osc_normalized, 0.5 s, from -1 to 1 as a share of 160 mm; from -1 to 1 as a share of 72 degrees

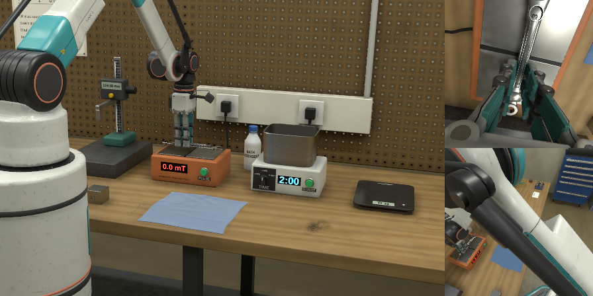R 574 387 122, 0 0 -100, -71 -71 0, 15. Camera -181 -1283 617, 46 85 -27, 88 -47 2

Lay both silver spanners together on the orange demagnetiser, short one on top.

[0.002, -0.004, -0.072, 0.000, 0.000, 0.000, 0.87]
